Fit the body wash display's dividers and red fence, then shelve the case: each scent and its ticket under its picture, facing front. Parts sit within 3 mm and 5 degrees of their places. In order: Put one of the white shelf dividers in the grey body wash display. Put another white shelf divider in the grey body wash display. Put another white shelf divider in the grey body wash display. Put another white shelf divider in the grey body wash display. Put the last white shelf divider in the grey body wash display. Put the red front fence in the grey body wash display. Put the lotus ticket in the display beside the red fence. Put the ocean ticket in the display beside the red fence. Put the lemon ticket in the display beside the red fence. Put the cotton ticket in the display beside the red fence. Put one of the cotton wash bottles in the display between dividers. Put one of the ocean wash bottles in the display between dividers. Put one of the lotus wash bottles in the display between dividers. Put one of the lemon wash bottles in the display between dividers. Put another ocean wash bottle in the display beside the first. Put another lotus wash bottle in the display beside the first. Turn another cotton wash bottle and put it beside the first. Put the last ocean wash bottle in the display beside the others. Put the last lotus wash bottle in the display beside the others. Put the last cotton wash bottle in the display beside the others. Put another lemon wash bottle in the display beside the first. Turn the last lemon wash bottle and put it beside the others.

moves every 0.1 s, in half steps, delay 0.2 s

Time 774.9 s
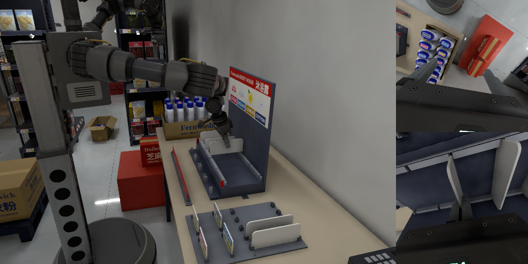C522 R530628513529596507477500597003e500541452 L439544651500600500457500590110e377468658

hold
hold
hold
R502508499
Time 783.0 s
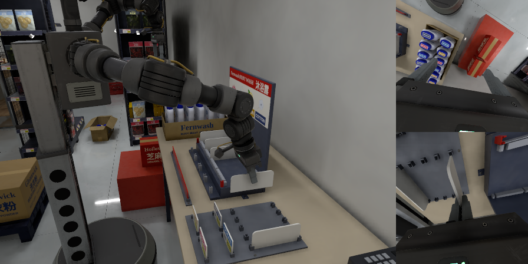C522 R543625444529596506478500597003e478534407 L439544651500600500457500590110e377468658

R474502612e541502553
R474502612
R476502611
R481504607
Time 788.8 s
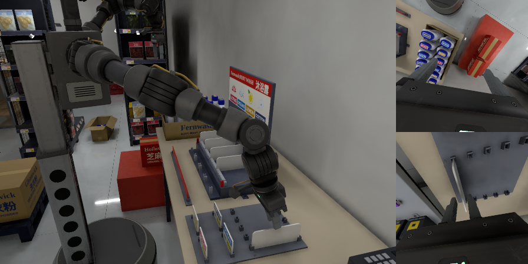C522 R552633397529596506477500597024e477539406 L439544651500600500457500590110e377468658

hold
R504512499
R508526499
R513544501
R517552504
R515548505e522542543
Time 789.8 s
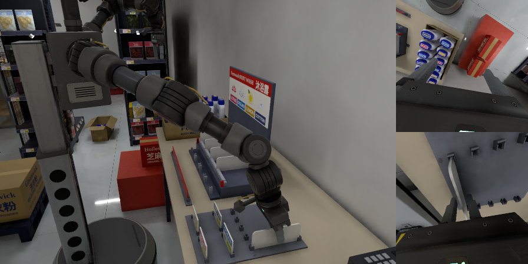C522 R556646398528596507477500597024e483550418 L439544651500600500457500590110e377468658

R500500500500500500476
hold
hold
hold
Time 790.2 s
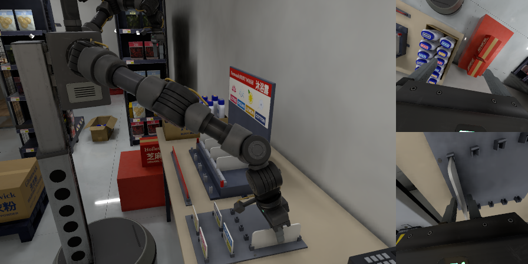C522 R556646398529596507477500597010e483550418 L439544651500600500457500590110e377468658

hold
hold
R500484500
R500466500
R496438506
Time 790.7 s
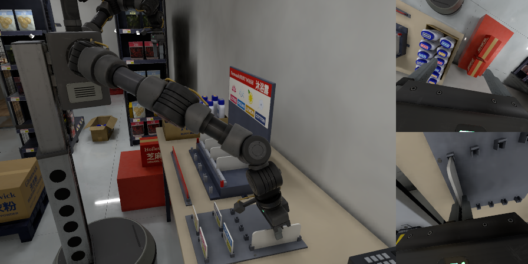C522 R556645398529596507477500597003e483550417 L439544651500600500457500590110e377468658

R490418519
R482418546
R474436575
R469458594
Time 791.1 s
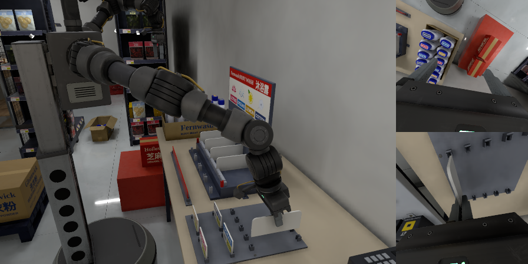C522 R554631402529596506478500597003e478538407 L439544651500600500457500590110e377468658

R468474603e481476480
R472488608e497484497
R475496609
R475502609
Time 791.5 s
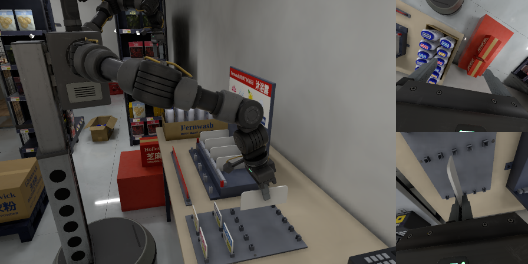C522 R548624422529596506478501597003e474532402 L439544651500600500457500590110e377468658

R475502609
R475502609
R477502608
R480506605e534506542
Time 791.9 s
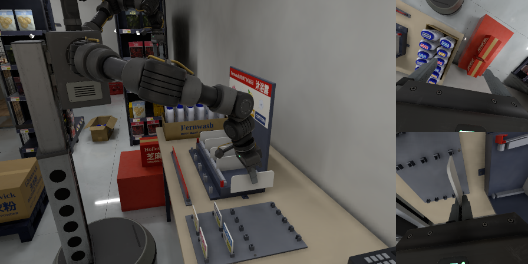C522 R544625444529596506478500597003e478534407 L439544651500600500457500590110e377468659

R486510600e537506548
R494512576e534506547
R500510549
R502506521
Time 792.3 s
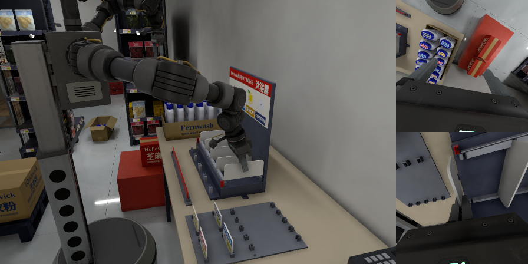C522 R541627463529596506478500597003e485535416 L439544651500600500457500590110e377468658

R500502506
hold
hold
hold
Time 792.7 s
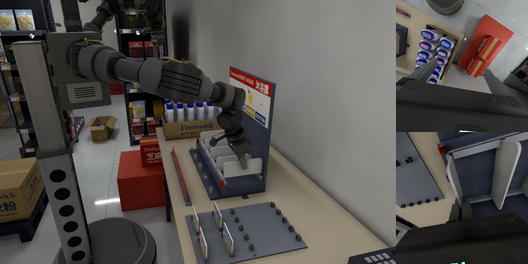C522 R541628466528596507478500597003e486536418 L439544651500600500457500590110e377469658

hold
hold
hold
R502508499
R504518499
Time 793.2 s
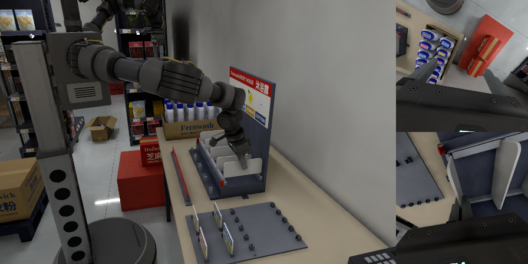C522 R541628466528596507478500597003e486536418 L439544651500600500457500590110e377469658

R503524501
R503524501
R502524499
R502524499
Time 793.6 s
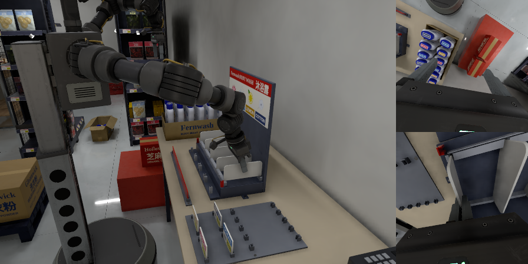C522 R541632466529596507477500597003e487538419 L439544651500600500457500590110e377469658

R503516501
hold
hold
hold
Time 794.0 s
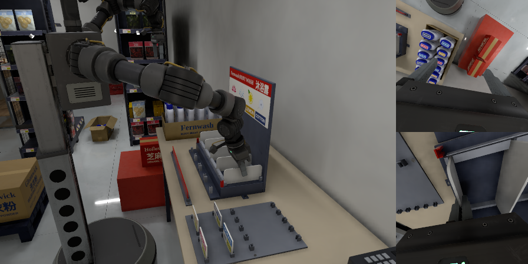C522 R541635466529596507478500597003e487539420 L439544651500600500457500590110e377469658

hold
R501502502500500500513
hold
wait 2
R500502500
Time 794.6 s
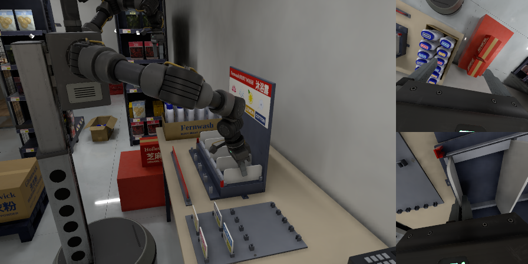C522 R542635466529596506478500597016e487539420 L439544651500600500457500590110e377469658

hold
R499490498
R500476500
R498450501500498500500
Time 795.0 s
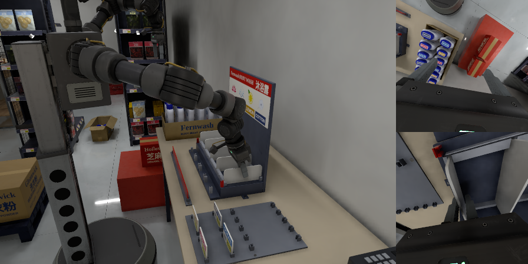C522 R542635466528596506478500597016e487539420 L439544651500600500457500590110e377469658

R493422503500496500500
R480420504499486503500
R461448509496474506500
R447478513493466509500e493482488
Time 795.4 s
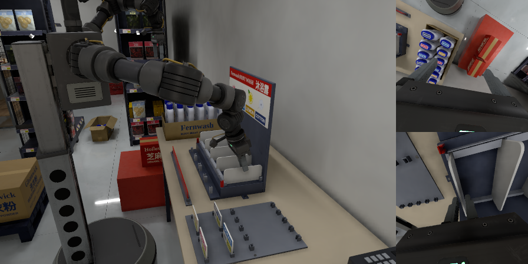C522 R541624466529596507476500597016e485534416 L439544651500600500457500590110e377469658

R443494514493462509500e494488491
R441500515495462509500e494492491
R441504513495462509500e499492496
R441500515495460509500e499494498
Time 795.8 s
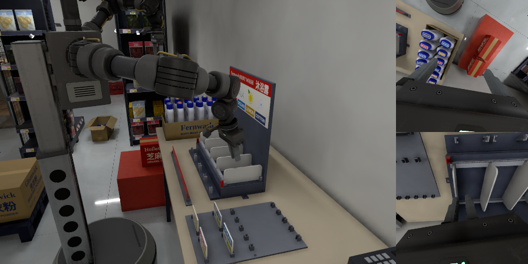C522 R531619469521597509453502588016e484531414 L439544651500600500457500590110e377468659

R443498514495462509500
R442502517494462507500
R442506517494462507500
R442508521494460507500
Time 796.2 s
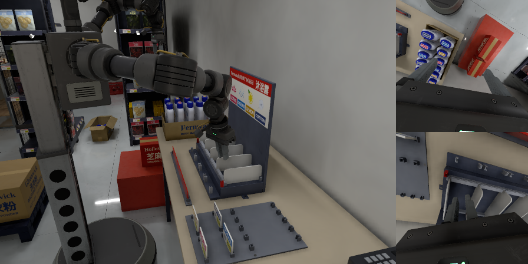C522 R519619472513599510431502573016e484530414 L439544651500600500457500590110e377468658

R442510521494460507500
R442514523493462505500
R446516526493462505500
R445518529495462504508
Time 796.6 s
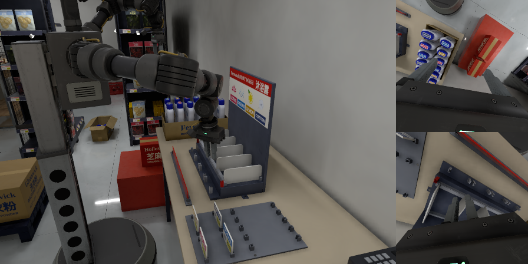C522 R507621476507599509414501551016e486531416 L439544651500600500457500590110e377468658

R446522532494460502500
R446526532494462502500
R445528535494460502500
R445528535496460501500e523516551
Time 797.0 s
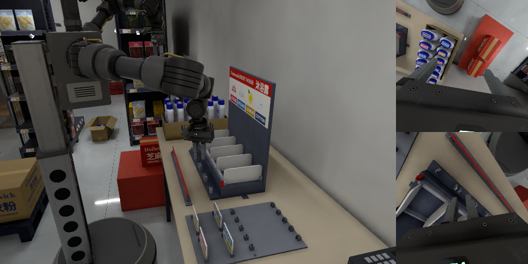C522 R496625482503600506403501525024e490534423 L439544651500600500457500590110e377468658

R445528535496460500500
R448526536496462500500
R449526534494464502500
R455522529496470501500
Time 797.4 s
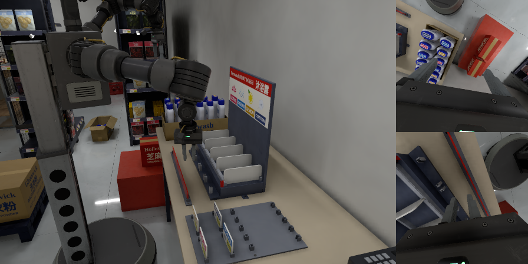C522 R485631489501600503400501498024e495538434 L439544651500600500457500590110e377468658

R470516521496476501500
R481508512498486501500
hold
hold
